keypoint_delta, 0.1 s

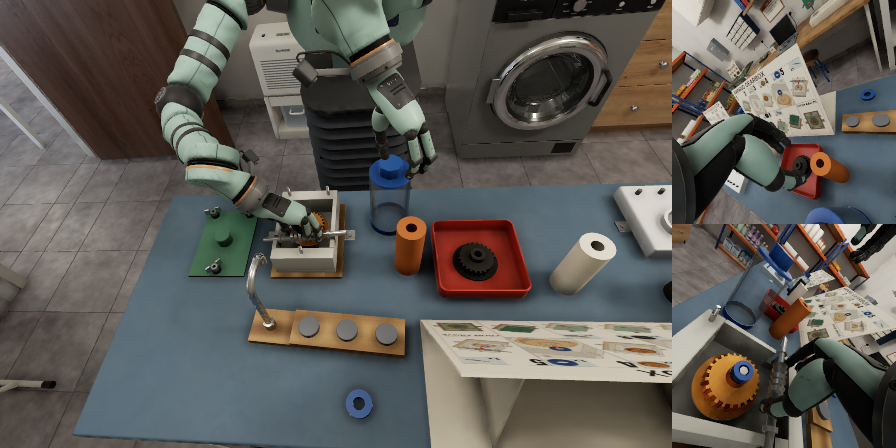R -115 532 376, 12 99 0, 92 -11 -37, 31, tips 13 10 105, 12 69 105, 5 38 53. L 51 348 362, 0 100 0, -67 0 74, 37, tips 12 -15 105, 18 -64 105, 3 -64 105. Base. Camera 601, -8 80 60, 99 10 0

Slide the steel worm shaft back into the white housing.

R497503500514498494487501505t500512499i501489499m500500500 L500500500496500504502500497t500500500m500499500 B500500500
